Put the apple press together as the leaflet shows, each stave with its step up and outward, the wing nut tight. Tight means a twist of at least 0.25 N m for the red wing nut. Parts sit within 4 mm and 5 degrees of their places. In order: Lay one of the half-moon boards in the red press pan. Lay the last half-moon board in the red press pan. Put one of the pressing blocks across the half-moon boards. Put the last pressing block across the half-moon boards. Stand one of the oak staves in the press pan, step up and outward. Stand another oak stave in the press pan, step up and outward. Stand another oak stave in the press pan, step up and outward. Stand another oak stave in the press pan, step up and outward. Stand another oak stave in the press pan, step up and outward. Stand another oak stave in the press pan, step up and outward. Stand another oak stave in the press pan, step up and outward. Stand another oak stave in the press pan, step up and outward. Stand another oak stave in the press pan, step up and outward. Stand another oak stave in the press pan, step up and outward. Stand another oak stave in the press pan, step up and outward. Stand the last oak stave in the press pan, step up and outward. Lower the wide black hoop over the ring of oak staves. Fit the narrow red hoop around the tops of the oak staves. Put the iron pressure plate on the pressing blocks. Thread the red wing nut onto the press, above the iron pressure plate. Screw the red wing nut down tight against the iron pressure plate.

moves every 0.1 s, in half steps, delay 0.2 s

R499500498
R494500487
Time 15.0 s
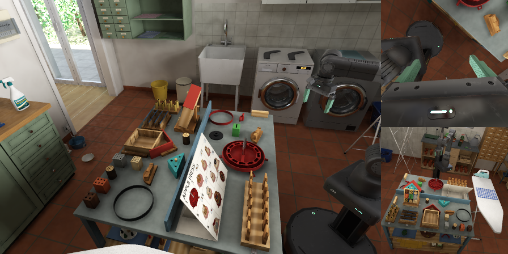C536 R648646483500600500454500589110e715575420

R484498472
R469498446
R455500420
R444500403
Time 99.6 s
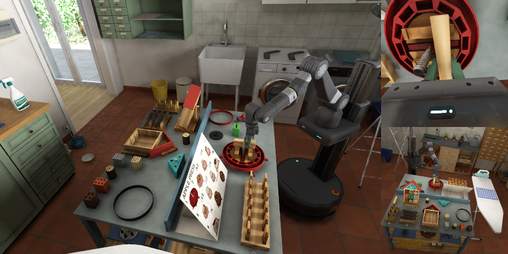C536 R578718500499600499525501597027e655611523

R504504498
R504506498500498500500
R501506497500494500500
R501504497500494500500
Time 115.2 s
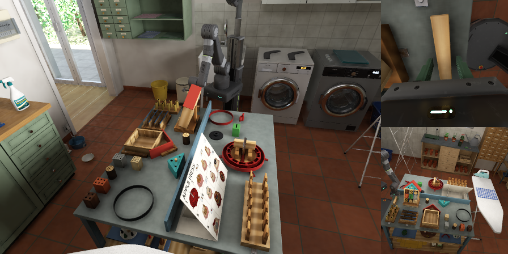C536 R500739642499600500522500598050e531595663

hold
R501498502500500500460
R501498502500500500460
R501498502500500500460
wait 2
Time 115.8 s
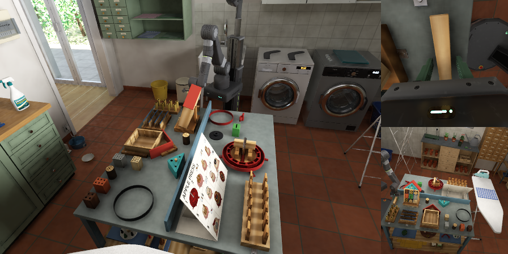C536 R500739642500600500522500598050e531596662

R500500500498500501471
hold
R501500502500500500500
R501500502
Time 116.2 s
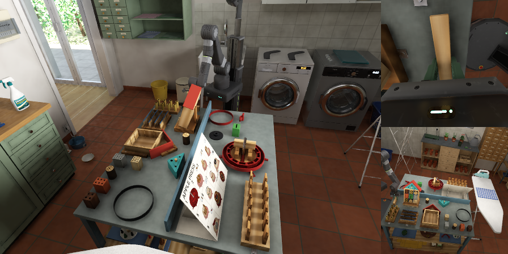C536 R500739642500600500522500598027e531596662

hold
hold
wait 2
R501480502
R501454502
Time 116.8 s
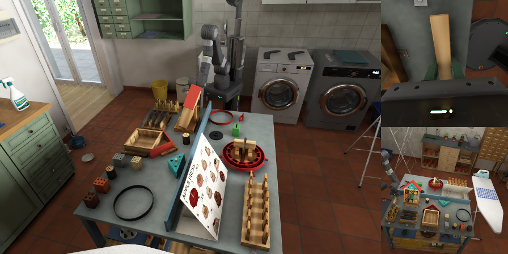C536 R500739642500600500522500598027e531596662

R501424502
R501402502
R501392502
R500390500
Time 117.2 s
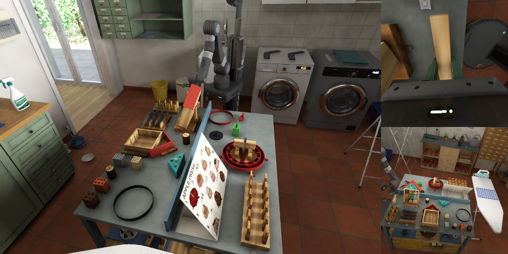C536 R500724642500600500522500598027e538587674

R500390500
R501392502
R501392502
R501392502
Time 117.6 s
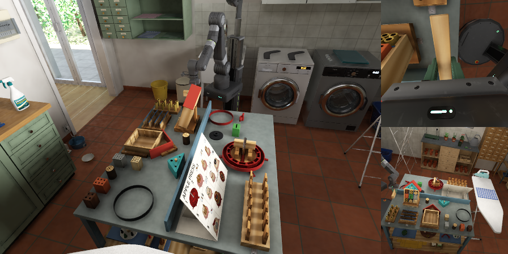C536 R500699642500600500522500598027e548579692

R502390504
R502390508499498498500
R504392527
R506394546500496500500
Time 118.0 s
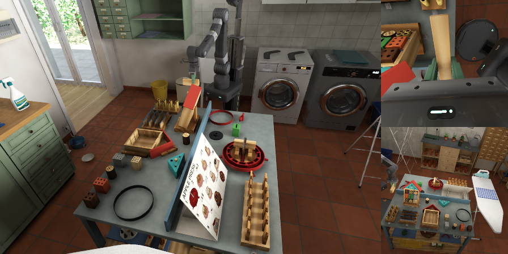C536 R500674643500600499521501598027e556576705

R511396555501494502500
R512404557502494499500
R508428545502496499500
R505454529
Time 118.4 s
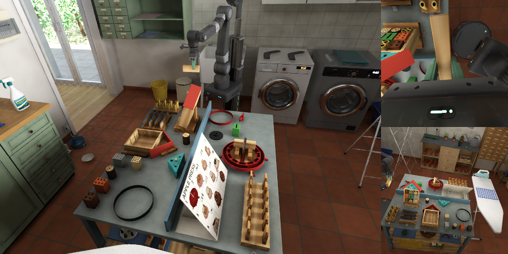C536 R502652654500600499518501598027e565575720

R502478514
R500494504
hold
hold
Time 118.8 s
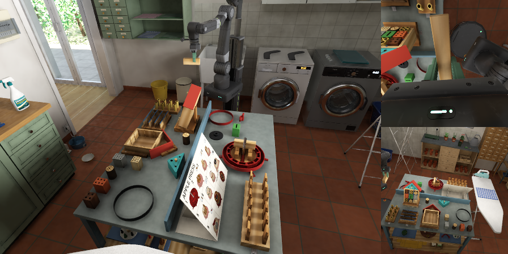C536 R503645658500600500517500599027e567575723

hold
B498502498
B495506495
B491511492
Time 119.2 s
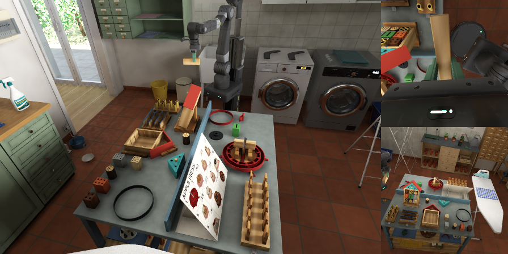C536 R503645658500600500517500598027e568575723

B487515489
B484519486
B481522483
B478526480
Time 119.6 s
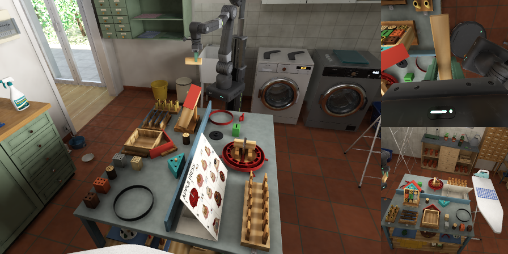C536 R510645661500600500521500598027e576575723

B475531477
B472535475
B469537472
B467540469
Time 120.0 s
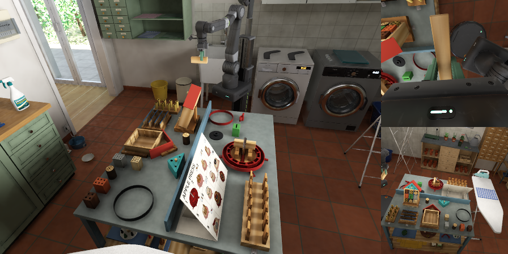C536 R521645665500600500527500596027e593575723

B464543467
B462546466
B461549464
B459551462
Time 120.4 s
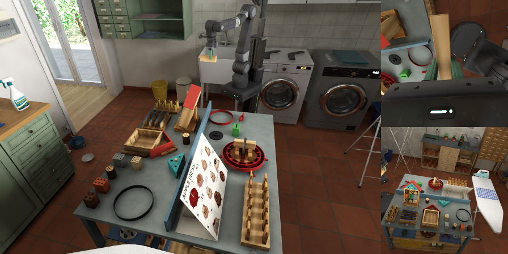C536 R540645671500600500537500593027e617575721

B458553461
B457554460
B456555459
B455556458
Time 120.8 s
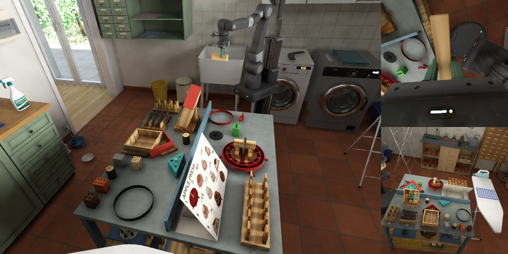C536 R563645675500600500548500588027e646575715

B454556458
B455556458
B455556458
B456556459
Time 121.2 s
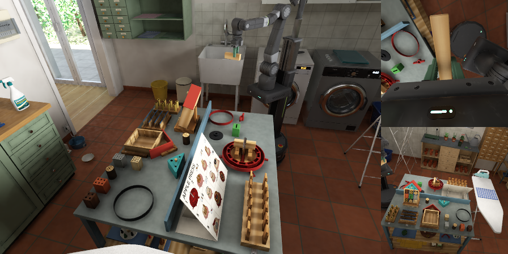C536 R592645676500600500560500580027e676575705

B456555460
B457553461
B458551461
B460549463
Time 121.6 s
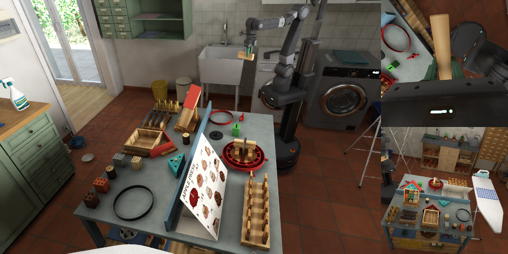C536 R613645673500600500569500573027e703575692

B462547465
B464545466
B466542468
B468539471
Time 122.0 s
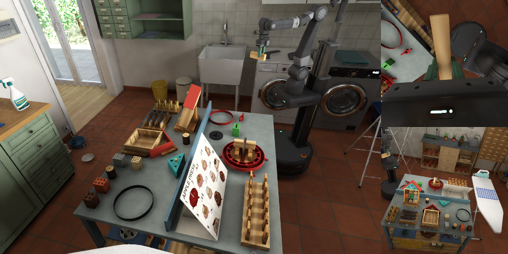C536 R634645669500600500576500565027e726575677

B470536474
B473532476
B477528478
B480524481
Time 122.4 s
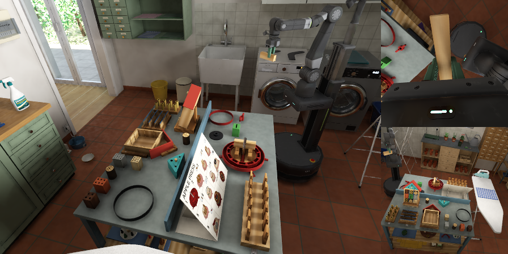C536 R650645663500600500582500558027e742575664

B483520485
B486517488
B489513491
B493508494
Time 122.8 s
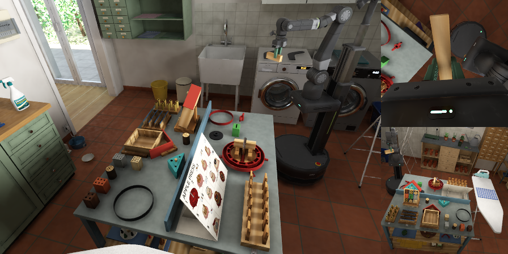C536 R659645660500600500584500554027e750575656

hold
hold
hold
B500502500
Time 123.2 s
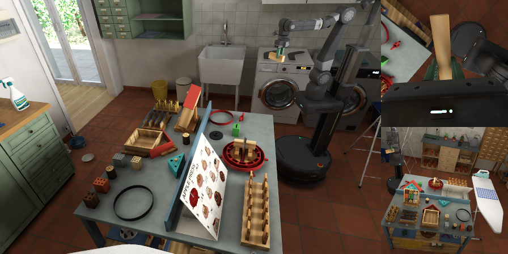C536 R661645659500600500585500553027e752575654

B501507499
B503512498
B505518497
B506524497
